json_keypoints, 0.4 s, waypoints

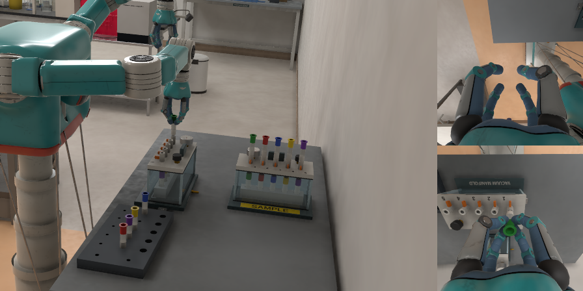R 413 46 1022, -4 1 -100, 77 63 -3, 8, tips 0 -12 123, 12 0 123, 0 9 123, -10 0 122. L 321 439 1170, -1 0 -100, 62 -78 0, 36, tips 0 25 123, 25 0 123, 0 -25 123, -25 0 123. Base. Camera 564 -1541 1555, -1 93 -36, 100 4 8
{"right": {"points": [417.4, 44.7, 1141.6, 401.6, 36.8, 1022.1, 423.5, 54.7, 1021.4], "thumb": [0.0, -12.3, 122.8], "index": [11.8, 0.0, 122.9], "middle": [0.0, 9.4, 122.6], "ring": [-9.7, 0.0, 122.3]}, "left": {"points": [321.8, 439.6, 1289.6, 338.5, 417.3, 1169.5, 303.5, 461.4, 1169.7], "thumb": [0.0, 24.7, 122.9], "index": [24.5, 0.0, 123.4], "middle": [0.0, -25.0, 122.9], "ring": [-24.6, 0.0, 122.9]}, "base": [0.0, 0.0, 0.000]}

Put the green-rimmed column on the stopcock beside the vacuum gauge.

{"right": {"points": [417.2, 44.1, 1129.0, 404.5, 38.7, 1009.4, 420.0, 51.4, 1008.9], "thumb": [0.0, 9.0, 108.4], "index": [-18.2, -1.0, 99.0], "middle": [2.0, -18.7, 101.6], "ring": [17.3, -1.0, 102.3]}, "left": {"points": [322.0, 439.6, 1289.5, 338.5, 417.4, 1169.4, 303.7, 461.3, 1169.6], "thumb": [0.0, 24.6, 122.8], "index": [24.4, 0.0, 123.5], "middle": [0.0, -24.8, 122.8], "ring": [-24.5, 0.0, 122.9]}, "base": [-0.2, 0.0, 0.000]}
